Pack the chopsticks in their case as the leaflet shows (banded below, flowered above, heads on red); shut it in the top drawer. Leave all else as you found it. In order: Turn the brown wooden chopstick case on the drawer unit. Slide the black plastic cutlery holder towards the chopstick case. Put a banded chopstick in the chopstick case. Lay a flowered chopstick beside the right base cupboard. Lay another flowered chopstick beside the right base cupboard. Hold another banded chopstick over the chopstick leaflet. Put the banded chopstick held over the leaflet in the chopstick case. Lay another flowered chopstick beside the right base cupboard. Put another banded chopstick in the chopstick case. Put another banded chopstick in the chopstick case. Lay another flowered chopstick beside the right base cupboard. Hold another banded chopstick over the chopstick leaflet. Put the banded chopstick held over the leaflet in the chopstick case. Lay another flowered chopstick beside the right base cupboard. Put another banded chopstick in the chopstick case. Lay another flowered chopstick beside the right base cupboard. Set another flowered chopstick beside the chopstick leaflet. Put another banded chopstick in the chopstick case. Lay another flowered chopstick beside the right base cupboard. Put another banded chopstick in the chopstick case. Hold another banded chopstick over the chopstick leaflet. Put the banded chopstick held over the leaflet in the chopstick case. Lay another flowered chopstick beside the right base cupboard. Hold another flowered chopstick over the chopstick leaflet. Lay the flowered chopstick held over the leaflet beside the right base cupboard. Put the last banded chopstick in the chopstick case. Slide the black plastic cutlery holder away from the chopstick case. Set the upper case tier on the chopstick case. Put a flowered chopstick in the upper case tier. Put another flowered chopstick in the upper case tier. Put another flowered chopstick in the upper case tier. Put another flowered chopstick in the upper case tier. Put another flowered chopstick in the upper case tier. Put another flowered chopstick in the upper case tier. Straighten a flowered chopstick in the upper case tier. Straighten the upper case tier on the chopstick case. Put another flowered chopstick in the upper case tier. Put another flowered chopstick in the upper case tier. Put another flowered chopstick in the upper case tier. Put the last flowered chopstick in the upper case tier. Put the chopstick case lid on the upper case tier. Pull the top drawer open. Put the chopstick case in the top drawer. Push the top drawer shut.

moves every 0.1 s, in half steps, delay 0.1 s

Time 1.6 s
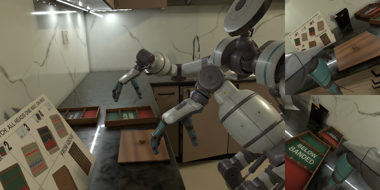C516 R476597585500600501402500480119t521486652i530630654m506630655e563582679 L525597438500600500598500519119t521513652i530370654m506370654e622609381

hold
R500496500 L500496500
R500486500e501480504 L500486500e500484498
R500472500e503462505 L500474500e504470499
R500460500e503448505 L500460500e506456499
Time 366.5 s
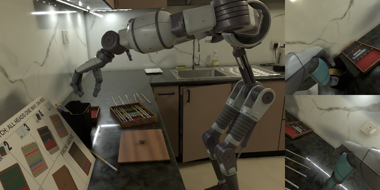C516 R460553674500600501402500482119t521486652i530630654m506630654e551531768 L438565505490599500599510494041t521473653i533411655m509412654e575490464

L497532498500504500500
L495560497500508500500e487522506
L494572494500508500500e487524506
L493554496500506500500e490520505
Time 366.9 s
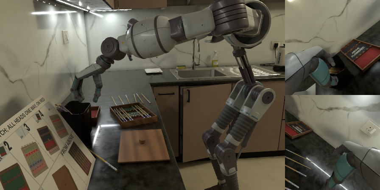C516 R460553674500600501402500482119t521486652i530630654m506630654e551531768 L437573505490600501599510490041t521473653i533411655m509412654e574493464

L497542498500504500500e493520503
L497530501e492510505
L499526502e492508505
L497524501
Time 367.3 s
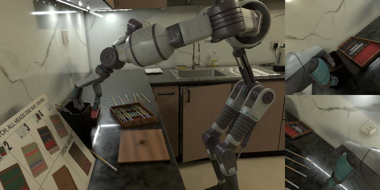C516 R460553674500600501402500482119t521486652i530630654m506630654e551531768 L436581504490600501599510488041t521473653i533411655m509412654e572496465

L498528499
L498524499
L497514501
hold
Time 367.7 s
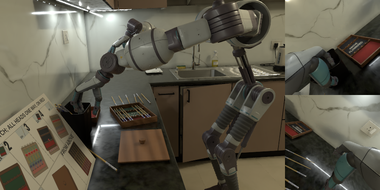C516 R460553674500600501402501482119t521486652i530630654m506630654e551531768 L436586504490600501599510488041t521473653i533411655m509412654e571498466

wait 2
Lt500498500i500502500m500502500
Lt500495500i500505500m500505500
hold
Lt500495500i500505500m500505500
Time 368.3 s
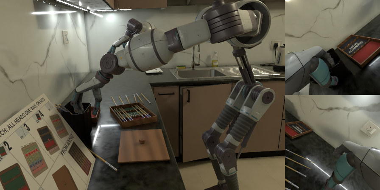C516 R460553674500600501402500482119t521486652i530630654m506630654e551531768 L436586504490599501599510488037t521471653i533413655m509414654e571499466

Lt500496500i500505500m500505500
Lt500496500i500505500m500505500
Lt500496500i500505500m500505500
Lt500495500i500505500m500505500
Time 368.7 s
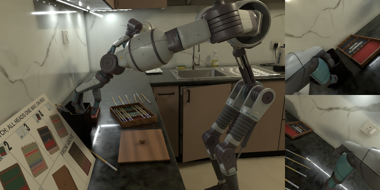C516 R460553674500600501402500482119t521486652i530630654m506630654e551531768 L436586504490599501599510488025t522466653i533420655m509420654e571499466

Lt500495500i500505500m500505500
Lt500495500i500505500m500505500
Lt500495500i500505500m500505500
Lt500495500i500505500m500505500
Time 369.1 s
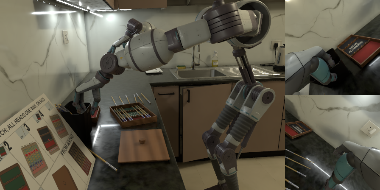C516 R460553674500600501402500482119t521486652i530630654m506630654e551531768 L436586504490599501599510488014t522460653i533426655m509426655e571499466

Lt500495500i500506500m500505500
Lt500495500i500506500m500505500
Lt499501500i500506500m500505500
Lt500496499i500501499m500501499
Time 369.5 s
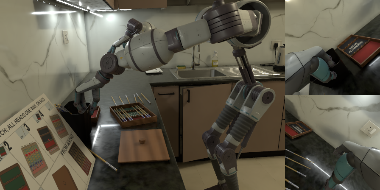C516 R460553674500600501402500482119t521486652i530630654m506630654e551531768 L436586504490599501599510488003t522455654i533432655m509432655e571499466

Lt500491497i499503498m500502498
Lt501484495i499504497m499503497
Lt501487496
Lt501487496i499507498m500505498
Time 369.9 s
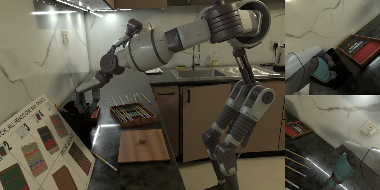C516 R460553674500600501402500482119t521486652i530630654m506630654e551531768 L436586504490599501599510488000t522453653i533433654m509434653e571499466

L500500500m500505498
hold
Li498507497
L499500502500498500500
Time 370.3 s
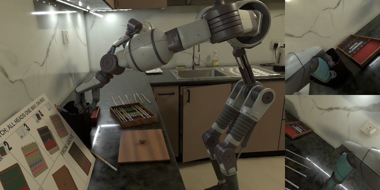C516 R460553674500600501402500482119t521486652i530630654m506630654e551531768 L436586504490599501599510488000t522452653i534433655m509435653e571499466

L497500508500486500500
L493500515500474500500
L491500518500466500500
L490500520499464502500e476500515
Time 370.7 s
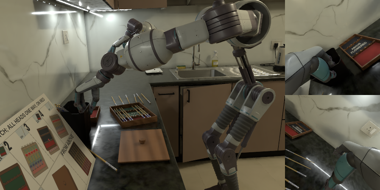C516 R460553674500600501402500482119t521486652i530630654m506630654e551531768 L435586506490600500600510500000t522452653i533433654m509434654e570499467

L490498520497464501500
L489498517497464501500
L490498515500468500500
L492498512500474500500
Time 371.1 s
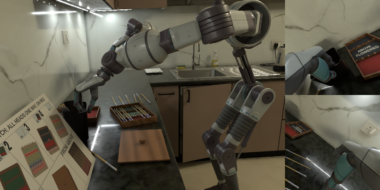C516 R460553674500600501402500482119t521486652i530630654m506630654e551531768 L433586509490599497596510525000t521452653i533434654m509434654e565500470

L495498508497482501500
L497500508497488501500
L498500506500492500500
hold
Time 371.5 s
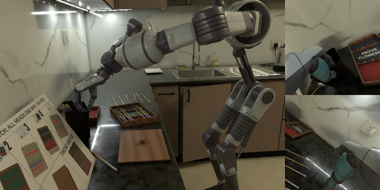C516 R460553674500600501402500482119t521486652i530630654m506630654e551531768 L432586511490599496592510537000t521452653i533434654m509434654e561501472

L500500500500498500500t502488496m499507497
hold
hold
Lt502491497i499504499m500505498
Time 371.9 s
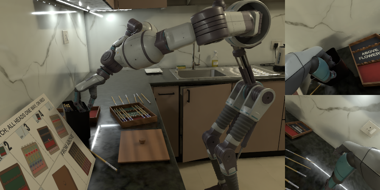C516 R460553674500600501402500482119t521486652i530630654m506630654e551531768 L432586511491599496592510538000t521452653i533434654m509434654e561501473

Lt501497499i500501499m500502499
Lt500501500i500499500m500499500
hold
Li500499500m500499500
Lt500501500i500499500m500499500
Lt500503500i500497500m500497500
Lt500507500i500493500m500492500
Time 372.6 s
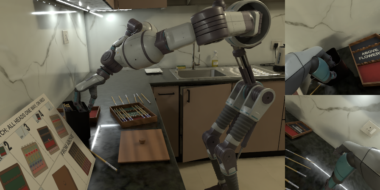C516 R460553674500600501402500482119t521486652i530630654m506630654e551531768 L432586511491599496592510538002t522455653i533432654m509432654e561501473

Lt500510500i500489500m500489500
Li500490500m500489500
Li500493501
hold
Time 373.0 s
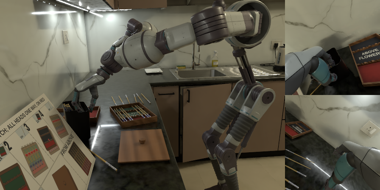C516 R460553674500600501402500482119t521486652i530630654m506630654e551531768 L432586511491599496592510538021t521464653i533422654m509422654e561501473

hold
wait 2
L500488500
L500476500e500482500
L500466500
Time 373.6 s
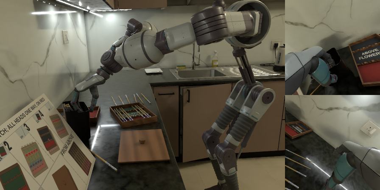C516 R460553674500600501402500482119t521486652i530630654m506630654e551531768 L432585511491599496592510538026t521465653i533419655m509419654e561501473

L499460502
L500450500
L500440500
L500438500e508472495
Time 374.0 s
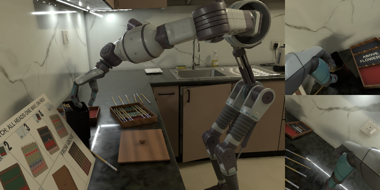C516 R460553674500600501402501482119t521486652i530630654m506630654e551531768 L432577511491599496592510538026t521465653i533419655m509419654e562496472

L500448500e503472499
L499460502
L499470502
L500484500
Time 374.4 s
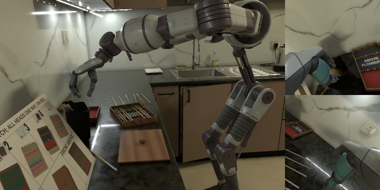C516 R460553674500600501402500482119t521486652i530630654m506630654e551531768 L432566511490599496592511538026t521465653i533419655m509419654e563491472

L498490499
hold
L500498500
hold
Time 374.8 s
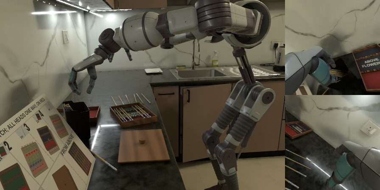C516 R460553674500600501402500482119t521486652i530630654m506630654e551531768 L432563511491599496592510538026t521465653i533419655m509419654e563490471

hold
Li500499500
Lt500505501i500493501m500504498
Lt499520503i497477503m498519483
Lt500532502i492462501m499525463
Lt500541498i489461497m500523451
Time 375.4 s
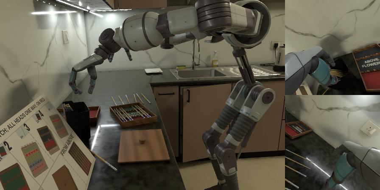C516 R460553674500600501402500482119t521486652i530630654m506630654e551531768 L432563511491599496592510538038t521476655i532404658m507431644e563490471

Lt501532496i492474495m502510461
Li495488496m501502476
Lt500507498
Lm500499495
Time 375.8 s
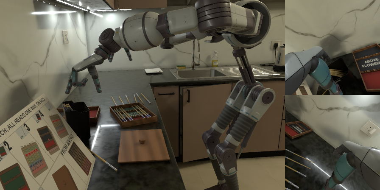C516 R460553674500600501402500482119t521486652i530630654m506630654e551531768 L432563511491599496592510538083t522513652i522372653m509446596e563490471

hold
hold
L506476473486504500500t500493502i500502501
L513454447471506500500t500490501i500506501e518470490
L518442431465508499500t500487501i500509501e525462487
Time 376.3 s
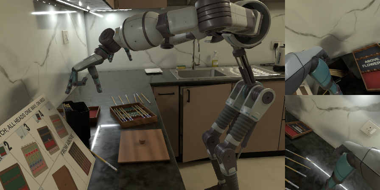C516 R460553674500600501402501482119t521486652i530630654m506630654e551531768 L432562510491599492592512537083t521513652i522373653m509446593e564490471

L520448432463508498500t500488500i500510501e520464491
L517452430462506497500t500489500i500510500
L516458432462504497500t500489500i500510500
L517464430462504497500t500490499i500511500
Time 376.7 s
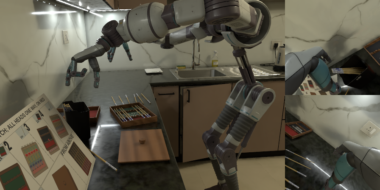C516 R460553674500600501402500482119t521486652i530630654m506630654e551531768 L436551494490594468594520528062t522497653i522385655m509446593e569482469

L517466430462504497500t501490493i500510495e521484490
L518470428463502495500t502489486i501511490e516480494
L517474430464500496500t502490483i502510485e512484496
L513480439469500497500t501494487i502509485e510490495
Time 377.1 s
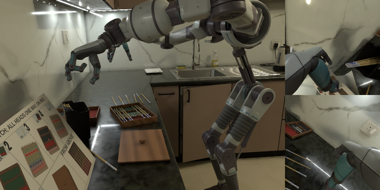C516 R460553674500600501402501482119t521486652i530630654m506630654e551531768 L439543478491582444595524519040t523483647i522400650m509446593e573479467

L511488450474500495500t500494492i502509490e508494495
L510494463481500497500t500492497i502509496
L505496474487500499500t500490499i501510499
L503498485491500499500t500492500i501510500
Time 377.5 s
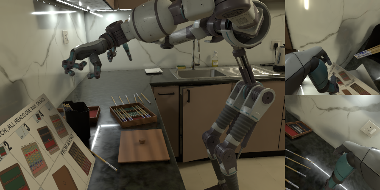C516 R460553674500600501402500482119t521486652i530630654m506630654e551531768 L442539467493571430596524515025t524474634i525412635m509446593e575478466

L501498491i501510500
Lt501496500i501505500
L501500498498500499500t501494500i501504500
Lt500497500i500501500
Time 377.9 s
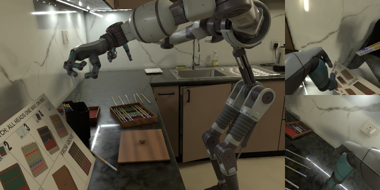C516 R460553674500600501402500482119t521486652i530630654m506630654e551531768 L442539464493568427596525514011t524466634i526423636m509446593e576478465

Lt500502499i500504499m500500498
Lt500502500i500501500m500500499
Lt500498500
Lt500496500m500500501
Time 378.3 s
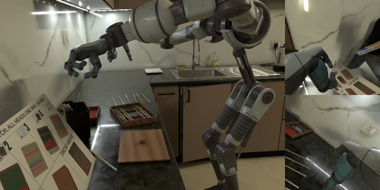C516 R460553674500600501402500482119t521486652i530630654m506630654e551531768 L442539464493568427596524514008t524464633i527426635m509446592e576478465

Lt500497500
Lt500497498i500503498m500500499
Lt500497500i499500500m500500501
Lt500497499i500502499m500500499
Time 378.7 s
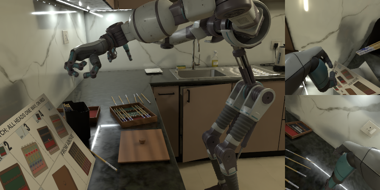C516 R460553674500600501402500482119t521486652i530630654m506630654e551531768 L442539464493568427596524514004t524460633i527426635m509446592e576478465

Lt501495498i501504498m500500496
Lt499500500i500499500m500499500
Lt500501501m500500502
Lm500500503
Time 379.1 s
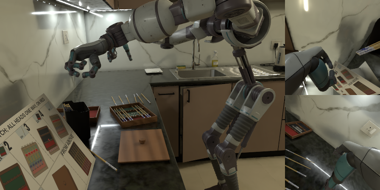C516 R460553674500600501402500482119t521486652i530630654m506630654e551531768 L442539464493568427596524514000t524457632i527428634m509445591e576478465

Lt500501501
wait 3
L498504503501498498500
L484522521503492492500
L471542538506484487500
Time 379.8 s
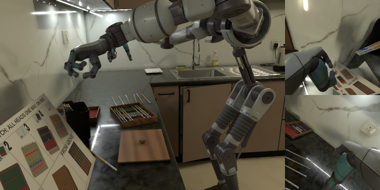C516 R460553674500600501402500482119t521486652i530630654m506630654e551531768 L442540465495568427596523515003t524459633i527425635m509446593e575478466

L462554552506482483500e414506559
L459552552506482483500e413508565
L466542545505484484500e425508561
L477536535506486487500
